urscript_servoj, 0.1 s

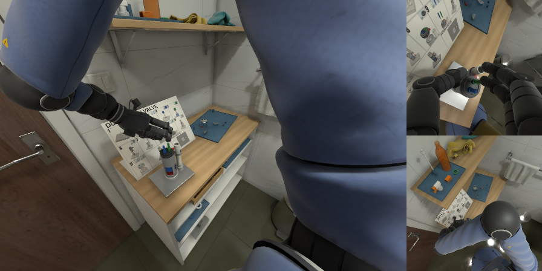R joints 147 -3 -130 121 -74 33 -47, 604 -96 234, 17 -62 -77, -65 -66 38, 25, tips 0 -25 177, 15 23 178, -15 22 178. Torso joints 539. Base. Head -27 37. Camera 134 -41 569, 71 -36 -60, -46 -89 0
servoj([2.5649, -0.0590, -2.2697, 2.1166, -1.2925, 0.5735, -0.8174])
rq_move(213)
set_thumb([0.000, -0.025, 0.177])
set_index([0.015, 0.023, 0.178])
set_middle([-0.015, 0.022, 0.178])
set_torso([0.539])
set_base([0.000, 0.000, 0.0000])
set_head([-0.4724, 0.6378])

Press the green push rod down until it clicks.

servoj([2.5601, -0.0602, -2.2678, 2.1216, -1.2906, 0.5659, -0.8075])
set_thumb([0.000, -0.025, 0.176])
set_middle([-0.015, 0.023, 0.178])
set_base([0.000, 0.000, 0.0002])
set_head([-0.4704, 0.6374])
